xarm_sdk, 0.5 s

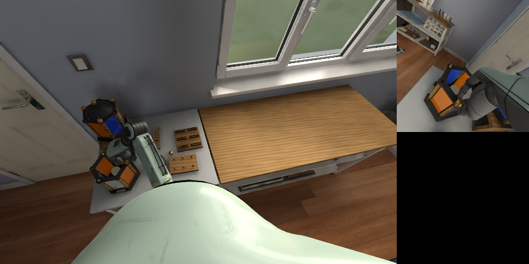R 502 284 930, 0 0 -100, 14 99 0, 6, tips 9 38 149, 29 72 150, 9 53 84, -14 51 75. Base. Camera 101 -13 1667, 56 -10 -82, -18 -98 0
arm.set_servo_cartesian([502.1, 284.0, 930.3, 179.9, -0.2, 172.1])
arm.set_gripper_position(41)
arm.move_thumb(9.5, 38.0, 149.5)
arm.move_index(28.7, 71.8, 150.0)
arm.move_middle(8.5, 53.4, 83.9)
arm.move_ring(-13.5, 51.0, 74.7)
base.move(0.0, 0.0, 0.0)

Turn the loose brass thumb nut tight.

arm.set_servo_cartesian([501.8, 284.0, 930.4, 179.9, -0.2, 172.1])
arm.set_gripper_position(86)
arm.move_thumb(18.6, 32.6, 149.4)
arm.move_index(20.5, 78.6, 150.0)
arm.move_middle(8.5, 53.4, 83.2)
arm.move_ring(-13.5, 51.0, 74.8)
